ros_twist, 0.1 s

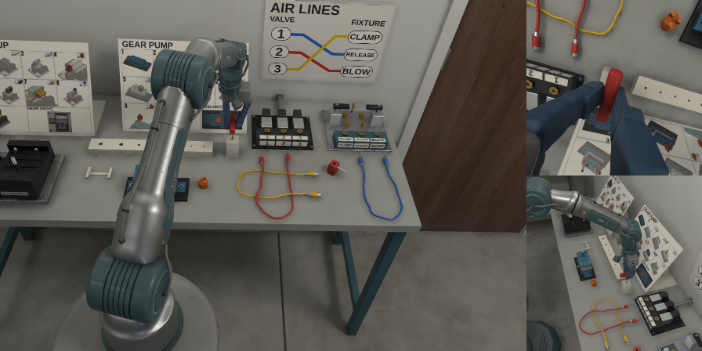R 708 30 977, -1 0 -100, -30 95 0, 17. Camera -329 -312 1928, 66 14 -73, 27 -96 6

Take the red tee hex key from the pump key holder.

twist: {linear: {x: 0.000, y: 0.000, z: 0.078}, angular: {x: 0.00, y: 0.00, z: 0.00}}
gripper: {position: 0.000}
